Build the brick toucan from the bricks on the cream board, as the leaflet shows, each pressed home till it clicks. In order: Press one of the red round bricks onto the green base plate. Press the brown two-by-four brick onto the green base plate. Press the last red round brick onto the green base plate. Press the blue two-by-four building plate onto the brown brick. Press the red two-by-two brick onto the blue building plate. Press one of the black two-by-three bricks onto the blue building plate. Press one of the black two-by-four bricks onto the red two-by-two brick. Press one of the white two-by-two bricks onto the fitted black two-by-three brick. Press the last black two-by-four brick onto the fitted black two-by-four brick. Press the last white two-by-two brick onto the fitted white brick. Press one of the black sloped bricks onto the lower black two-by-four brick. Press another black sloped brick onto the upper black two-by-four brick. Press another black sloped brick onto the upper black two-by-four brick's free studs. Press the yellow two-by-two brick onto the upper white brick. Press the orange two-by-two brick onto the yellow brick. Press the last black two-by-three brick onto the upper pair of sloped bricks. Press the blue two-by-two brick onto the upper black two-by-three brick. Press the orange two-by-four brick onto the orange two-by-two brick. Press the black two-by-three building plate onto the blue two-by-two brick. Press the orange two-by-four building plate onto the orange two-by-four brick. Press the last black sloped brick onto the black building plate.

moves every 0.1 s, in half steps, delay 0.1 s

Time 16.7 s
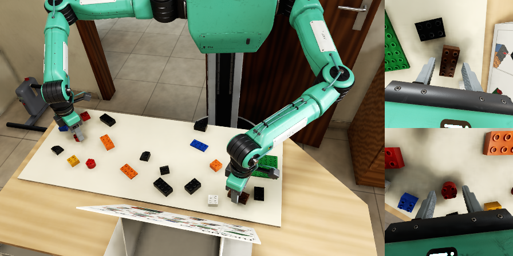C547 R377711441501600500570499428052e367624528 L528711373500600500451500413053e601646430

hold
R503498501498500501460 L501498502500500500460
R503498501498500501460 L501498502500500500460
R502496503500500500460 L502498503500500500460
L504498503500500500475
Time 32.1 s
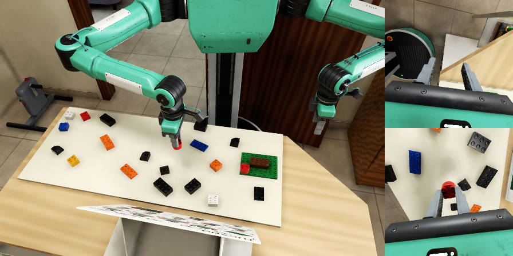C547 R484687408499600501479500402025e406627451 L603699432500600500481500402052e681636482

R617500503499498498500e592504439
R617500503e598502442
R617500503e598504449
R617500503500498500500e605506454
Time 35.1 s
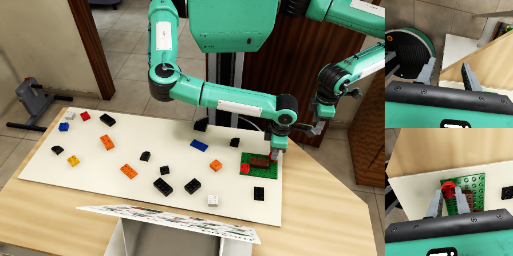C547 R561708408499600500482500402025e473639431 L603699432500600500481500402052e680636481

R496504505
R496516505
R497526504500502500500 L497498502
R497522504
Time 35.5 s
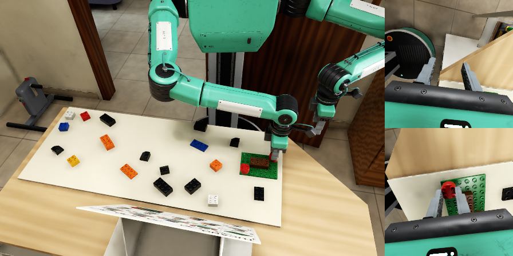C547 R561709408499600500482499402025e473640431 L603699432500600500481500402052e680636481

hold
R497510504
R497502504
hold
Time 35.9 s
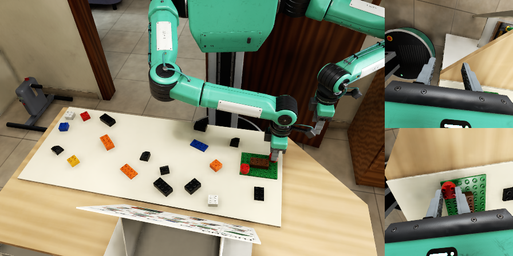C547 R561709408499600499482499402025e472640431 L602699432500600500481500402052e680636481

R497500504
hold
hold
R497500504500500500527
hold
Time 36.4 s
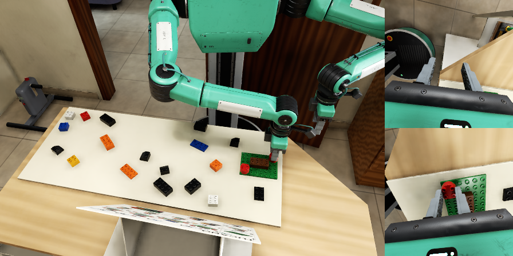C547 R561709408499600500481499402025e472640431 L602699432500600500481500402052e680636481

hold
hold
R497496502
R495482503
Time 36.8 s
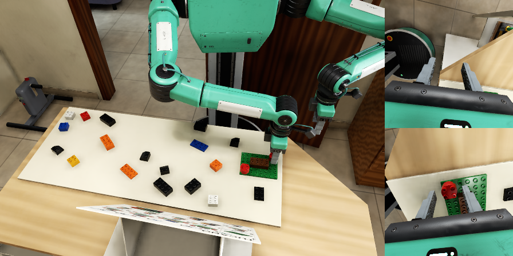C547 R561709408499600500481500402052e472640431 L602699432500600500481500402052e680636481

R485468506 L497498502
R458462515500502500500 L483500503
R427464525500506500500 L464500502500502500500
R403472532500508500500 L437502499500504500500
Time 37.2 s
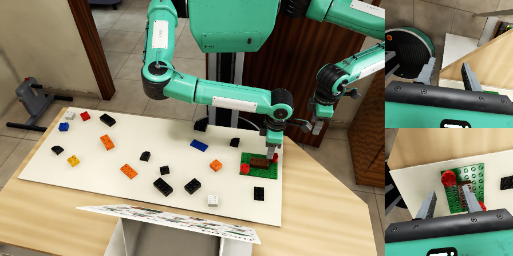C547 R552702411499600499479499402052e462636431 L599699432500600500480500402052e678637478

R393482538502510499500 L416506497500506500500
R386492539502512499500 L398508498500510500500e435526417
R385498540500512500500 L386508498500512500500e422524411
R385500540501514502500 L382508498498512501500e410526413
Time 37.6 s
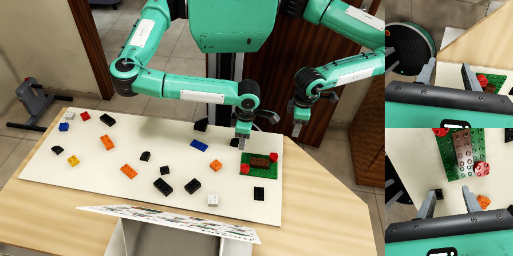C547 R528700419500600499471500404052e437635435 L578701431500600501473501404052e665643461

R386500542501514502500 L382508498498514501500e405524421
R386502542501514502500 L382510498500514500500
R386502542500514500500 L382508498500514500500
R385502540500514500500 L382508498500514500500
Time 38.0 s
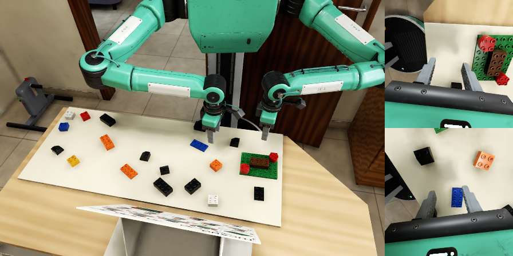C547 R503700428500600499461499408052e413634446 L552704430500600501463501407052e643648444

R386500539501514502500 L383508497498514501500
R389500540501516502500e410488581 L384510499498514501500
R389502540501516502500e410482590 L384510499498514501500
R389502540500516500500 L384508499501512502500
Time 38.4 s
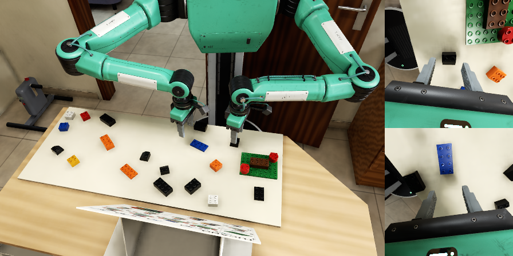C547 R478701436500600500450500413052e392631465 L525706429501600500454500411052e617651435

R389500540500516500500 L386508498501512502500
R389500540501514502500 L398506498498510501500
R391500539501514502500 L414506498498508501500e411496493
R391500539501516502500 L437504499498506501500
